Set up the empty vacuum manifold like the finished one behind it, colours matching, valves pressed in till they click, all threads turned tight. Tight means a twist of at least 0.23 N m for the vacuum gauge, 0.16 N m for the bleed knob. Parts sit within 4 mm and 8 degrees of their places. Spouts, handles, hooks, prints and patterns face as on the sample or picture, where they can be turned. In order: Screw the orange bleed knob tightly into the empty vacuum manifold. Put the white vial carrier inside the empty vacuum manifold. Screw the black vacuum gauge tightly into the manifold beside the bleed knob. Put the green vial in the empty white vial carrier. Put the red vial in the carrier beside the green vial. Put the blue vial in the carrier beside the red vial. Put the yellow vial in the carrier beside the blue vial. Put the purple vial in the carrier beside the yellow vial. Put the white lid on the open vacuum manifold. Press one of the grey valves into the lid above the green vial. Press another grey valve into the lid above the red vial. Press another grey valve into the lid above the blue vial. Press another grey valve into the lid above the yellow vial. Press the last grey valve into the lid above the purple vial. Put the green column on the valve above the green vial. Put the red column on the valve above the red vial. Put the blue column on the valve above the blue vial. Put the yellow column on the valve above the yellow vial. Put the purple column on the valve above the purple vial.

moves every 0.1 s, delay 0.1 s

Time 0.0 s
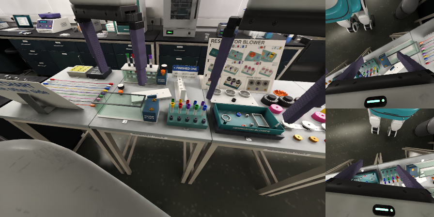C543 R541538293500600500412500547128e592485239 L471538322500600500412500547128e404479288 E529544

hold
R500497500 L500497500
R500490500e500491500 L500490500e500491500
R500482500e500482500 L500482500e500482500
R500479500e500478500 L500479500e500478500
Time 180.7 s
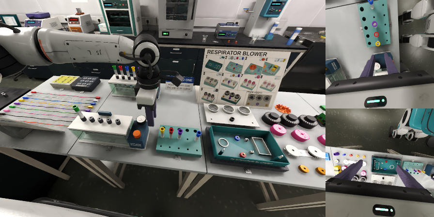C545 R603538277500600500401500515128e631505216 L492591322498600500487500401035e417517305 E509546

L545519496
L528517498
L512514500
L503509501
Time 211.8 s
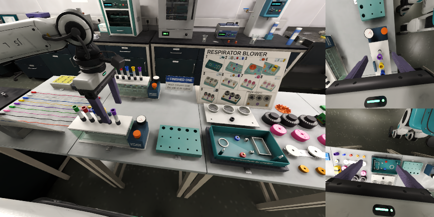C545 R603538277500600500401500515128e631505216 L451578325499600500487500401102e387521288 E509546

L500465500
L500467500500500500500
L500476500
L500485500
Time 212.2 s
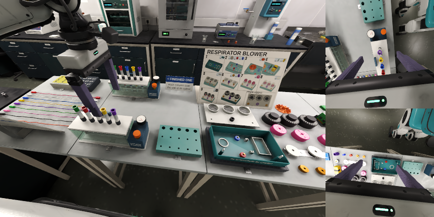C545 R603538277500600500401500515128e631505216 L451564325499600500487500401128e388516289 E509546

L500493500e501494499
L500498500
hold
hold
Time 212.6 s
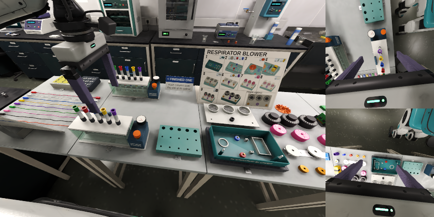C545 R603538277500600500401500515128e631505216 L451561325499600500487500401128e389514288 E509546

hold
hold
hold
hold
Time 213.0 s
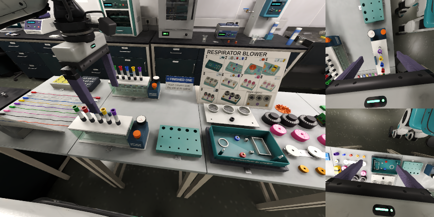C545 R603538277500600500401500515128e631505216 L451561325499600500487500401128e389514288 E509546

hold
hold
hold
hold
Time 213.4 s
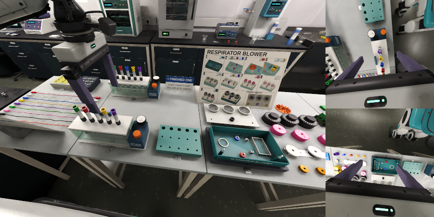C545 R603538277500600500401500515128e631505216 L451561325499600500487500401128e389514288 E509546

done
